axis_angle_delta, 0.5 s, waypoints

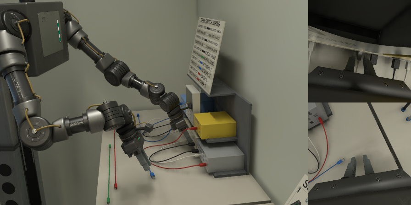R 537 -263 909, 42 0 -91, 0 -100 0, 22. L 687 126 846, 41 8 -91, 21 -98 0, 23. Base. Camera 698 -1356 1486, -11 95 -29, 99 10 -5

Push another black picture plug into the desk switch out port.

right position: -0.1 -0.1 0.0; rotation: 0.73 0.53 -0.43 0.1
left position: -1.9 -0.4 1.4; rotation: -0.71 -0.69 0.13 0.1
base: 0.0 0.0 0.0
